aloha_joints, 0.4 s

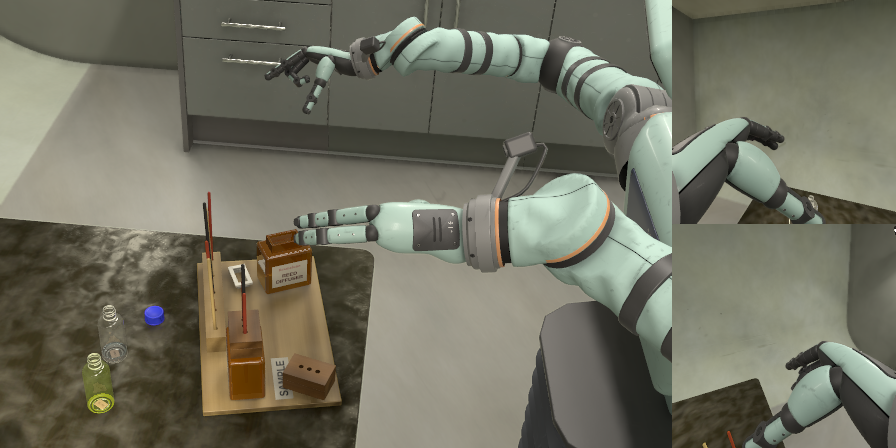R joints 19 77 0 111 57 -55 115, 571 -407 1085, 65 48 -59, 67 -72 16, 60, tips 13 -11 103, 13 88 104, 5 37 66. L joints 31 119 12 130 84 -53 134, 458 244 1310, 62 -57 -54, -77 -54 -33, 81, tips 13 10 103, 18 -89 104, 3 -89 105. Torso joints 241. Camera 451 961 1843, 2 -80 -60, -100 -5 3
[0.537, 2.079, 0.203, 2.264, 1.468, -0.919, 2.339, 1.00, 0.013, 0.010, 0.103, 0.018, -0.089, 0.104, 0.003, -0.089, 0.105, 0.332, 1.346, -0.001, 1.941, 0.990, -0.954, 2.006, 0.75, 0.013, -0.011, 0.103, 0.013, 0.088, 0.104, 0.005, 0.037, 0.066, 0.241]

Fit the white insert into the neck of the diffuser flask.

[0.536, 2.079, 0.203, 2.263, 1.467, -0.918, 2.339, 1.00, 0.013, 0.010, 0.103, 0.018, -0.089, 0.104, 0.003, -0.089, 0.105, 0.376, 1.317, -0.047, 1.933, 0.972, -0.982, 2.016, 0.48, 0.013, 0.007, 0.106, 0.013, 0.070, 0.108, 0.005, 0.036, 0.061, 0.241]
